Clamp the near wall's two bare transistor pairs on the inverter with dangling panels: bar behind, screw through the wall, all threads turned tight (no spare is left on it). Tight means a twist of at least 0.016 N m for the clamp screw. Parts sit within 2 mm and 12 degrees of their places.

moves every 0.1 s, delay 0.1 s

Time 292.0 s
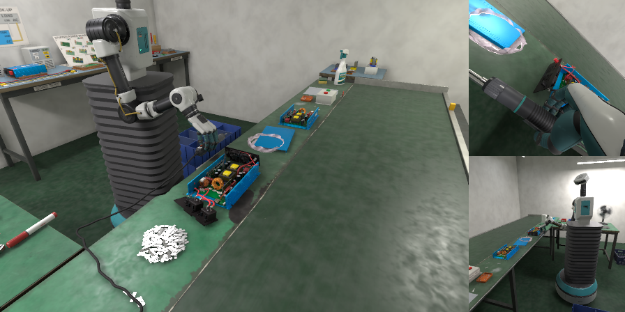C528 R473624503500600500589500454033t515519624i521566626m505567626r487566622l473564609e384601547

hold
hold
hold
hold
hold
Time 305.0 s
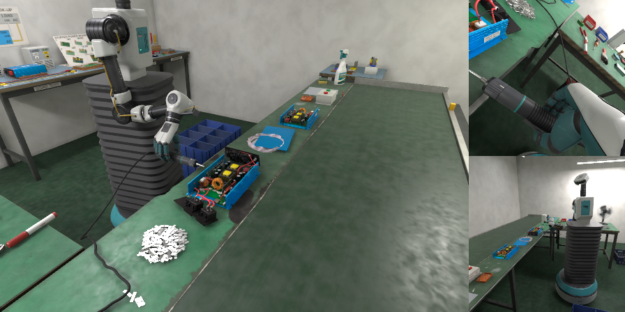C528 R437630492505600505453507412033t516519624i521566626m504567626r488566621l473564609e378602547

hold
hold
hold
hold
hold
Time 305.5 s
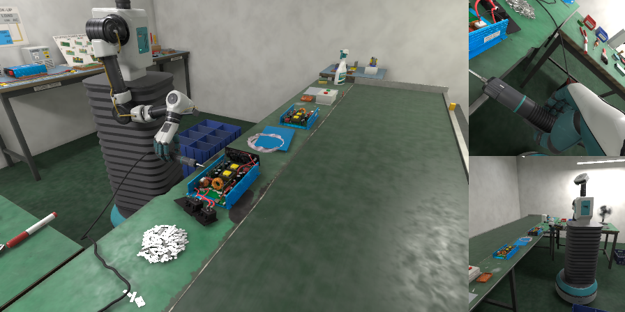C528 R437630492505600505453507412033t516519624i521566626m504567626r488567621l473564609e378602547

hold
hold
hold
hold
hold
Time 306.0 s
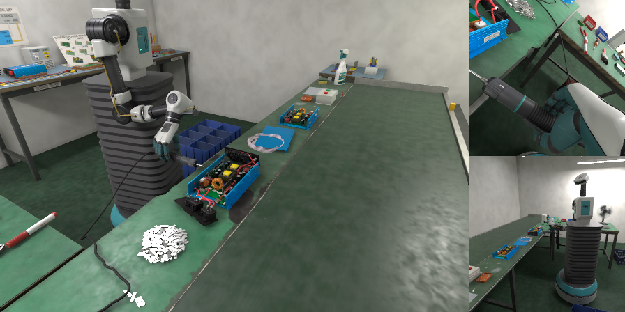C528 R437630492505600505453507412033t516519624i521566626m504567626r488567621l473564609e378602547

hold
hold
hold
Rt500531491r500496498
hold
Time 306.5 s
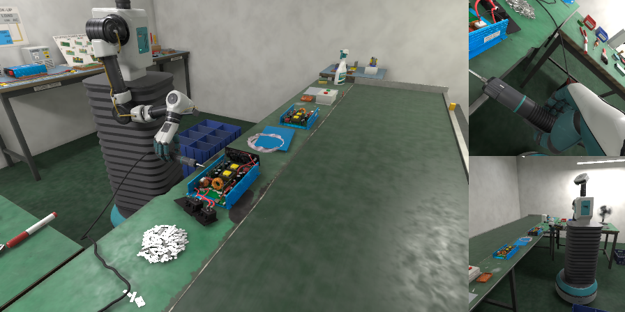C528 R437630492505600505453507412033t516519624i521566626m504567626r488567621l473564609e378602547

hold
hold
hold
hold
hold
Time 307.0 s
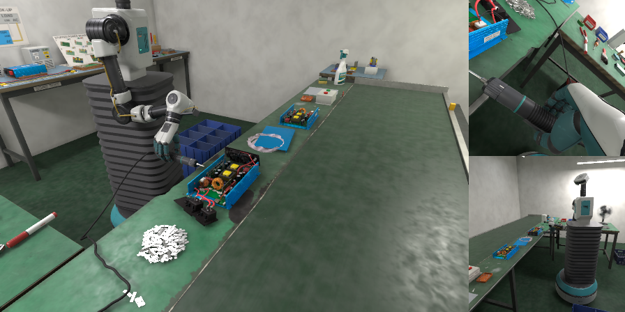C528 R437630492505600505453507412033t515519624i521566626m504567626r488567621l473564609e378602547

hold
hold
hold
hold
hold
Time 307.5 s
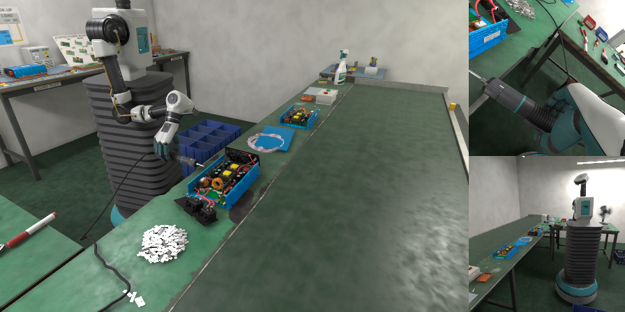C528 R437630492505600505453507412033t515519624i521566626m504567626r488567621l473564609e378602547

hold
Rt500531491r500497499l499499500
hold
hold
hold
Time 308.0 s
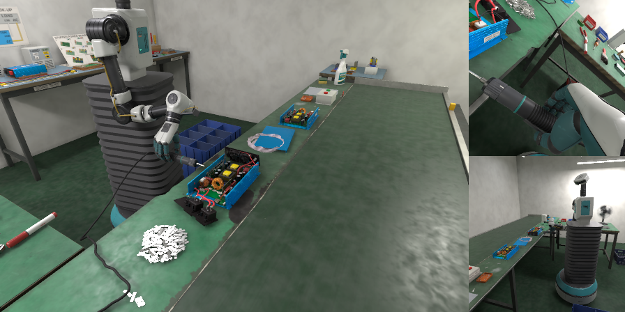C528 R437630492505600505453507412033t515519624i521566626m504567626r488568621l472564609e378602547

hold
hold
hold
hold
Rm501492497l500497500
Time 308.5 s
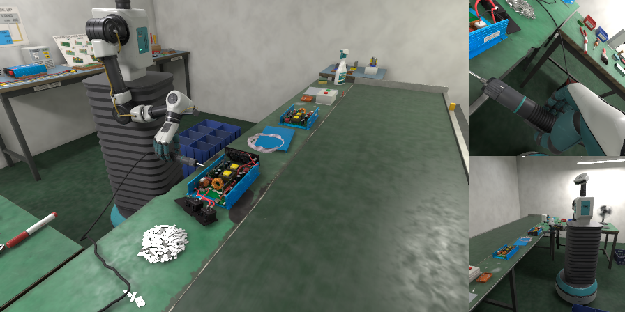C528 R437630492505600505453507412033t515519624i521566626m504567626r488568621l472565609e378602547

hold
hold
hold
hold
hold
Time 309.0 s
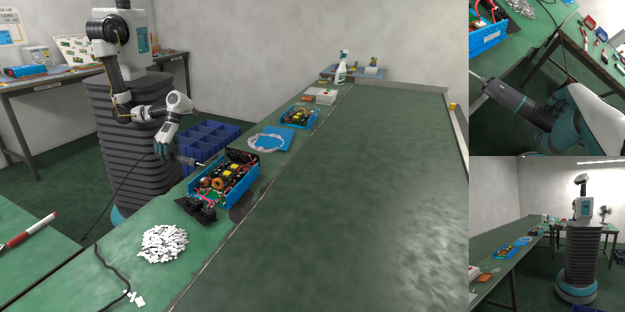C528 R437630492505600505453507412033t515519624i521566626m505567626r488568621l472564610e378602547

hold
hold
hold
hold
hold
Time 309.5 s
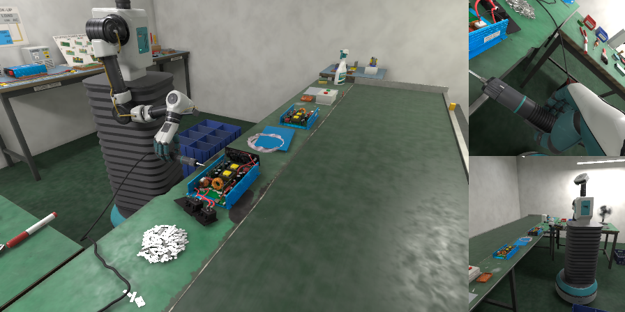C528 R437630492505600505453507412033t515519624i521566626m505567626r488568621l472564610e378602547

hold
hold
hold
hold
Rr500497500l501498499
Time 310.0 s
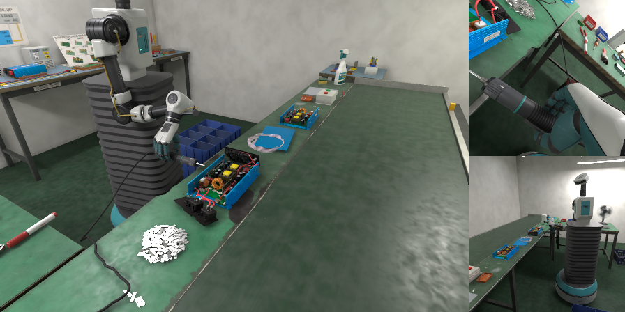C528 R437630492505600505453507412033t515519624i521566626m505567626r488568621l472564610e378602547

hold
hold
hold
Rt501531491i499485495r500496499
hold
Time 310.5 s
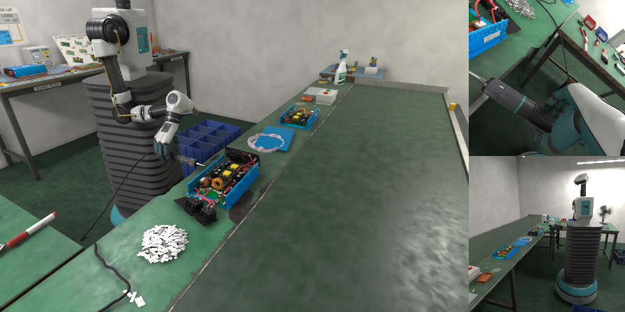C528 R437630492505600505453507412033t515519624i521566626m505567626r488568621l473564609e378602547

hold
hold
hold
hold
hold
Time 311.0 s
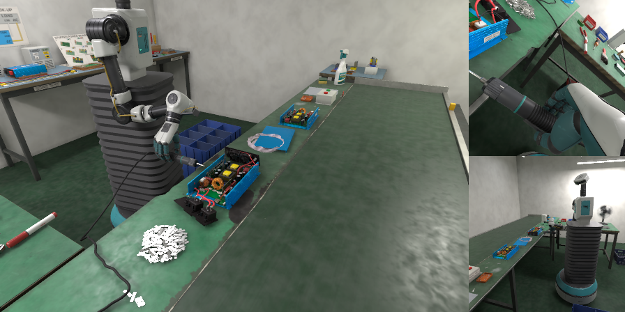C528 R437630492505600505453507412033t515519624i521566626m505567626r487567621l473564609e378602547

hold
hold
hold
hold
hold
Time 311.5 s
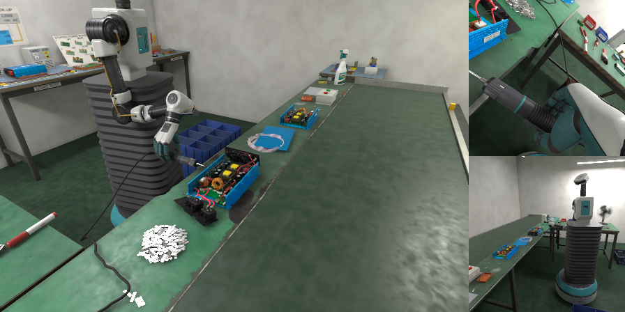C528 R437630492505600505453507412033t515519624i521566626m505567626r487567621l473564609e378602547

hold
hold
hold
hold
hold
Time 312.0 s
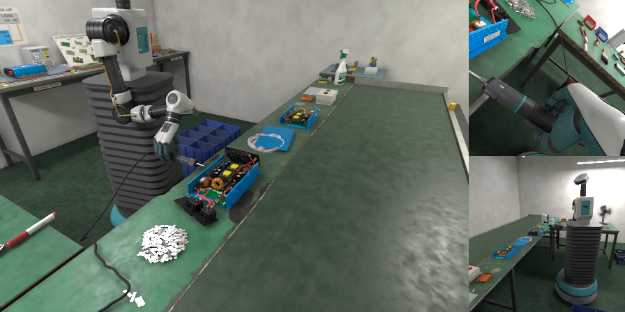C528 R437630492505600505453507412033t515519624i521566626m505567626r487567621l473564609e378602547

hold
hold
hold
hold
hold
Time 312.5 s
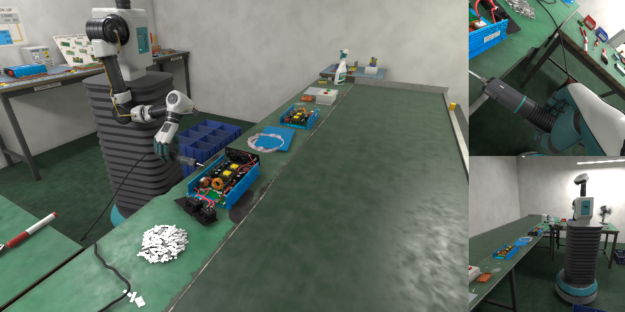C528 R437630492505600505453507412033t515519624i521566626m505567626r487567621l473564609e378602547

hold
hold
hold
hold
hold
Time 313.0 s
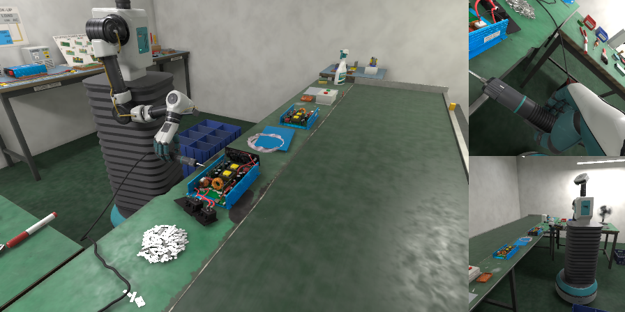C528 R437630492505600505453507412033t515519624i521566626m505567626r487567621l473564609e378602547

hold
hold
hold
hold
Rt502531491r501496499l499499500
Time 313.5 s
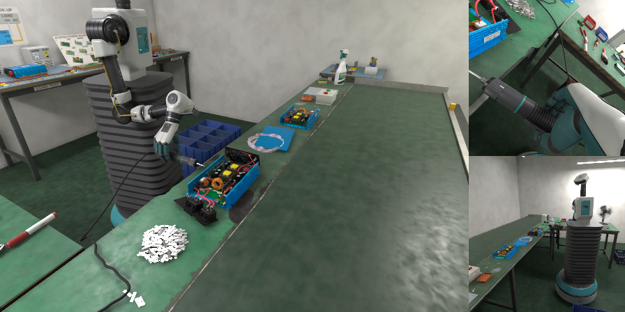C528 R437630492505600505453507412033t515519624i521566626m505567626r487567621l473564609e378602547

hold
hold
Rl500498500
hold
hold
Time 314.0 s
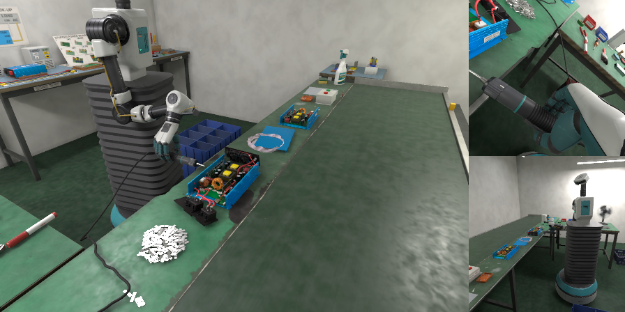C528 R437630492505600505453507412033t515519624i521566626m505567626r488567621l472564609e378602547

hold
hold
Rt501531491l500497499
hold
hold
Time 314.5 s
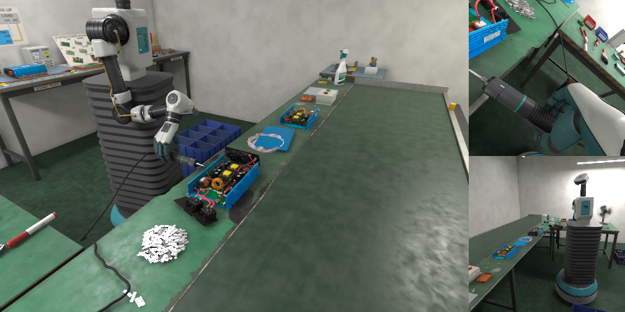C528 R437630492505600505453507412033t515519624i521566626m505567626r488567621l472564609e378602547

hold
hold
hold
hold
hold
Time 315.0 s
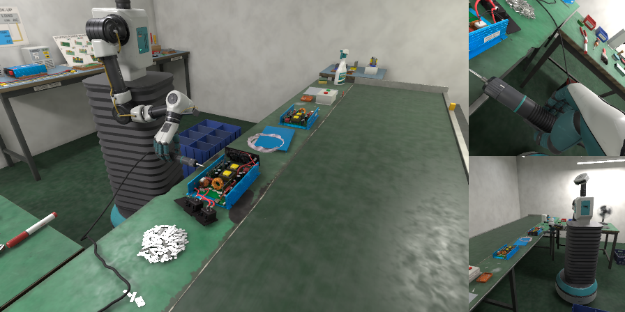C528 R437630492505600505453507412033t516519624i521566626m505567626r488567621l472563609e378602547

hold
Rl501498500
hold
hold
hold
